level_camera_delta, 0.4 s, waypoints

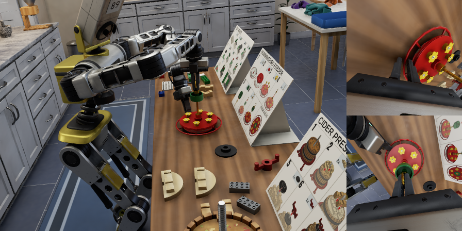R 43 535 1336, 0 100 0, 99 0 -17, 5. L 3 704 1432, 17 88 -44, 32 -47 -82, 16. Base. Camera 1506, -4 44 90, 100 10 0

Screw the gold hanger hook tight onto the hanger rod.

R500500500500500500525 L500500500500500500500 B500500500
